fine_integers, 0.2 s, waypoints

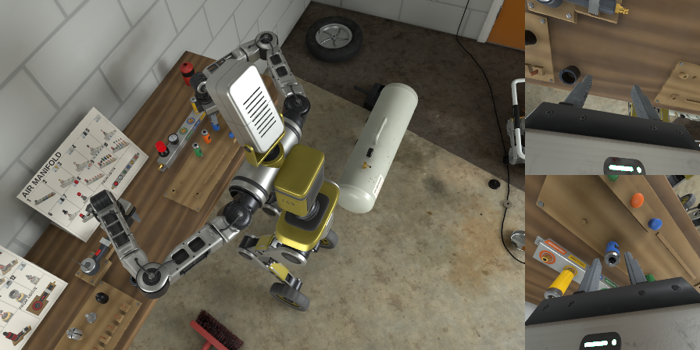R 415 -182 894, 0 0 -100, -82 57 0, 42. L 399 375 957, 0 0 -100, 0 -100 0, 70. Base. Camera -395 591 2234, 32 -40 -86, -88 -46 -12
41472,-18241,89424,14536,-27845,60,4182,39914,37490,95748,-31406,8,-21,6963,0,0,0

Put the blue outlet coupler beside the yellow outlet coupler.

41499,-18380,87324,14540,-27851,67,4182,39913,37492,95750,-31407,5,-19,6964,6,-3,-1
